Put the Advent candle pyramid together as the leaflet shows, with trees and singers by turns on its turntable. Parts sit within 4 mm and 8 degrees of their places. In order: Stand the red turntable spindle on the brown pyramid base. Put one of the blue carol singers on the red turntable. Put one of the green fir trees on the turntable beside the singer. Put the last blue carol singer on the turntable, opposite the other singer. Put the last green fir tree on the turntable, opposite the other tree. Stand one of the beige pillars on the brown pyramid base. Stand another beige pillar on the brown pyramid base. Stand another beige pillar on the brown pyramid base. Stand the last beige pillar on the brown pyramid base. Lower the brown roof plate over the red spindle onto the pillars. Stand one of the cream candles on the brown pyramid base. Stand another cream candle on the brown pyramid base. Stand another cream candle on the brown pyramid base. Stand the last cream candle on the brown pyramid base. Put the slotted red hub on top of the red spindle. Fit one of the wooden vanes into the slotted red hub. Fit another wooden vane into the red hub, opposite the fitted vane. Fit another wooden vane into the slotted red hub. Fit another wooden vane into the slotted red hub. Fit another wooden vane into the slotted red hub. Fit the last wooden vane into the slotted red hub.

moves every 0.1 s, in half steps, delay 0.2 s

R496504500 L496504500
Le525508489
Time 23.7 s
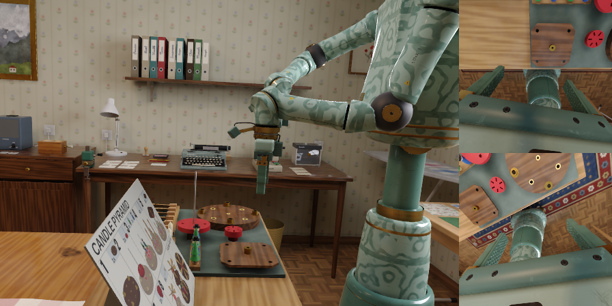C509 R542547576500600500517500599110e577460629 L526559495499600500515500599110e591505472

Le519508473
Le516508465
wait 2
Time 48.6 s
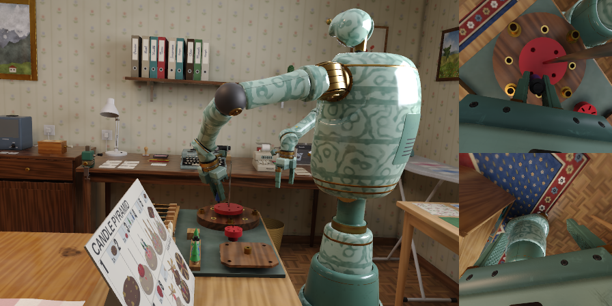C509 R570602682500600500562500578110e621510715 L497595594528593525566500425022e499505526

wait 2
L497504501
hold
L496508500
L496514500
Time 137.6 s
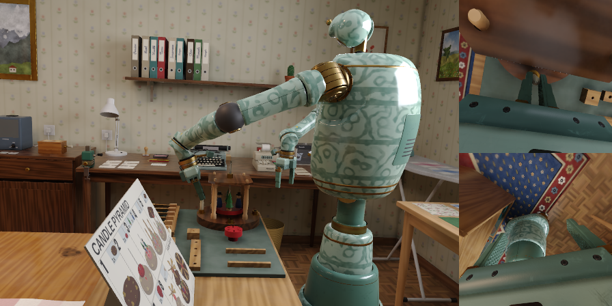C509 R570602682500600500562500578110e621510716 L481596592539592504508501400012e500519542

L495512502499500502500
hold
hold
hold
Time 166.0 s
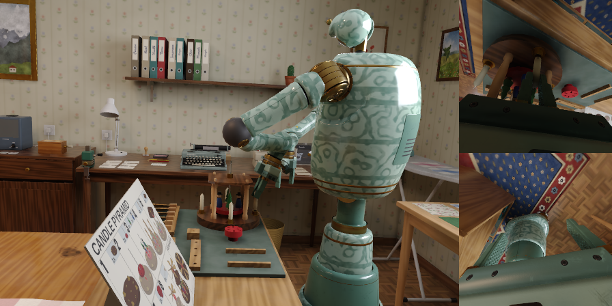C509 R570602682500600500562500578110e621510716 L529593595462591487533500405012e506530547

L497516501
L497516501
L497516501
L497516501
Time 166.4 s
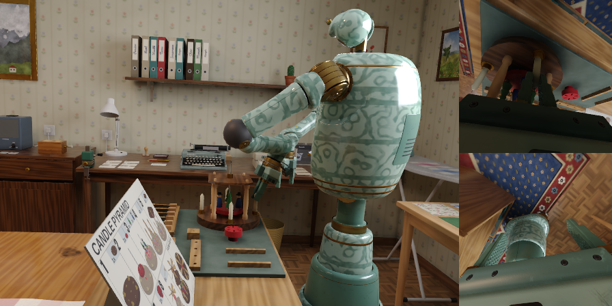C509 R570602682500600500562500578110e621510716 L529595595462591487533500405012e506531547

L497514501
L497510501
hold
hold
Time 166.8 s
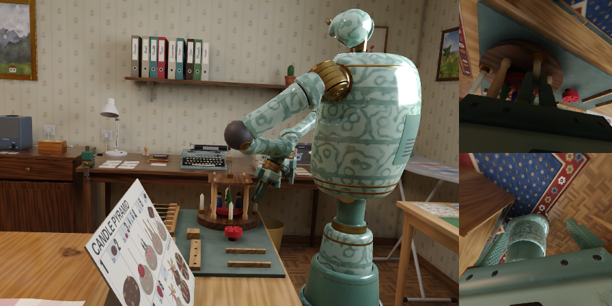C509 R570602682500600500562500578110e621510716 L529598595461591487533500405012e507532547

L497506501
L497504501501500498513
L497502501
hold
L497504501
L499502502
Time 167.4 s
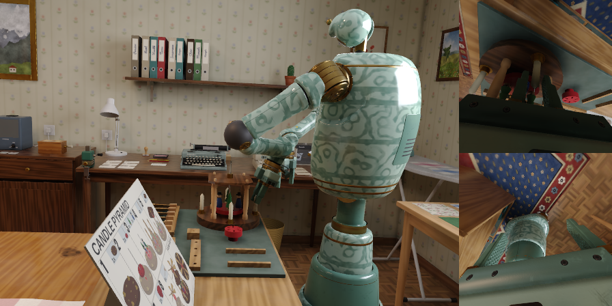C509 R570602682500600500562500578110e621510716 L529597595462592487532500405025e507532547

L507490503
L518474508
L530466507499500497500
L534466503501498494500
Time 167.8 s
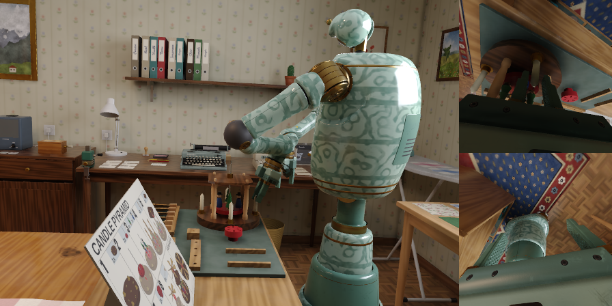C509 R570602682500600500562500578110e621510716 L531595595462592487533500405025e507531547

L531480490502498492500
L525500474503498488500
L521528450506498483500
L517548429508496477503
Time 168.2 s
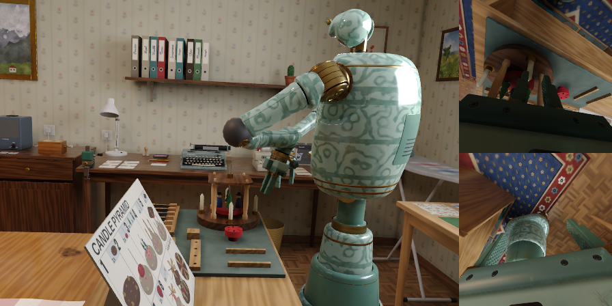C509 R570602683500600500562500578110e621510716 L539589593468594489534500406025e506530548

L520556410512494470500
L522556400514494465515
L510544403514496465500
L491528414513496466517
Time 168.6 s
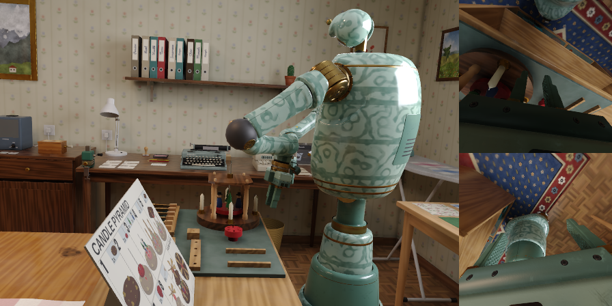C509 R570602682500600500562500578110e621510716 L544600575488599495537500407043e510526521

L465518424513496466500
L441512433513496466517
L414508443516494465500
L396504452516494465500
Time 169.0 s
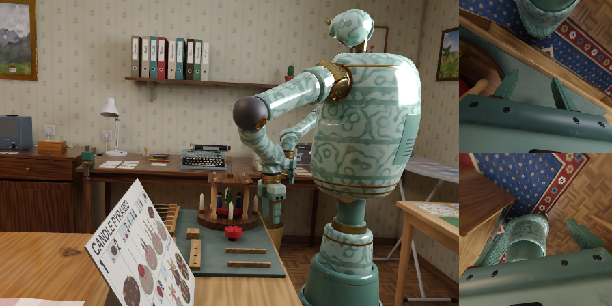C509 R570602682500600500562500578110e621510716 L540603560510599503539499408074e512512505

L391504463516494470500
L400504474513496477500
L424504483509498486500
L451506491506498492500
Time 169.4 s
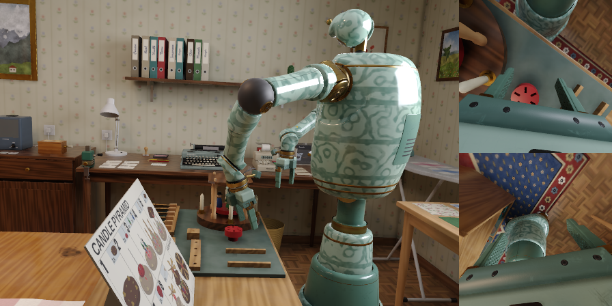C509 R570602682500600500562500578110e621510716 L517604550533593516544500410077e515501498

L476508495
hold
L497504501
hold
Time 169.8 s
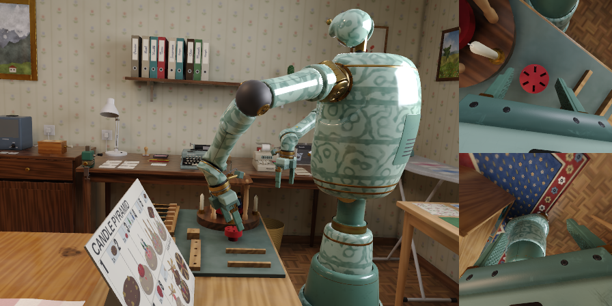C509 R570602682500600500562500578110e621510716 L510604548536591519544501410077e514502499

L497504501498500499495
L497518501
L497534501497500501496
L499538502
L498532499500500500500
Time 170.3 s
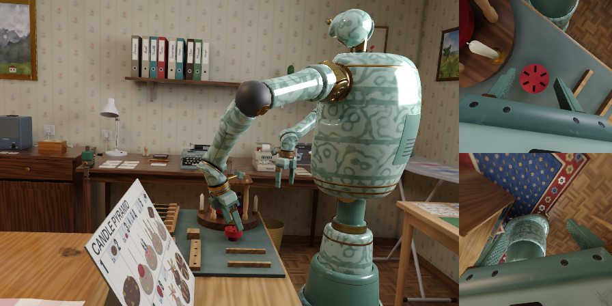C509 R570602682500600500562500578110e621510716 L510607548537591518544500410068e513504500

L498520499
L496510500500500500460
L497504503500500500460
L497504501500500500490
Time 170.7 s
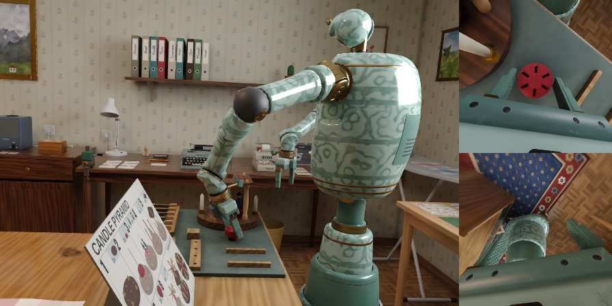C509 R570602682500600500562500578110e621510716 L511612548537591518544500410057e512507502

L497504501500500500490
L497502501500500500490
L497494501
L497482501
L498476504
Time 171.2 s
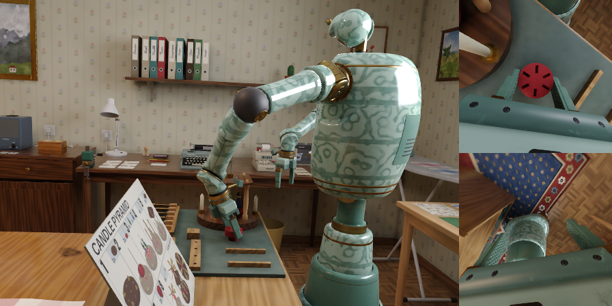C509 R570602682500600500562500578110e621510716 L511611548536591518544500410057e513506502

L498468508
L499448513
L499426522
L501408531
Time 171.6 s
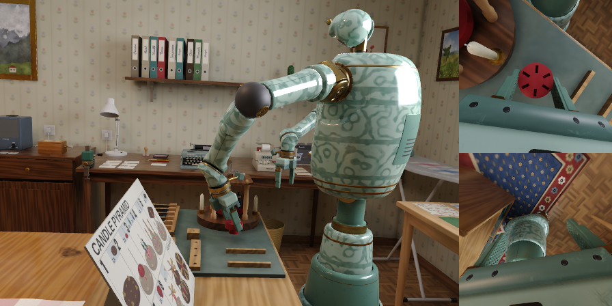C509 R570602682500600500562500578110e621510716 L511602550536591518544500410057e514501499

L501396540
L501392547
L501394551
L500394557
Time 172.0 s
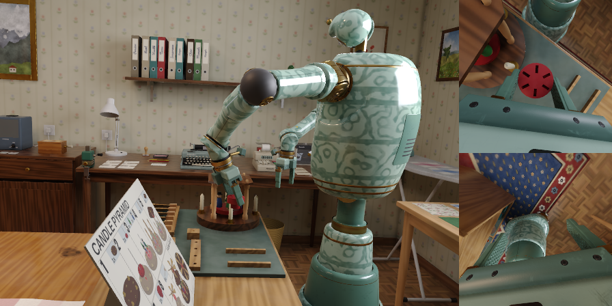C509 R570602682500600500562500578110e621510716 L511581557536592518544501410057e516493494

L497400563
L493406572
L490412579
L488430583e469498534
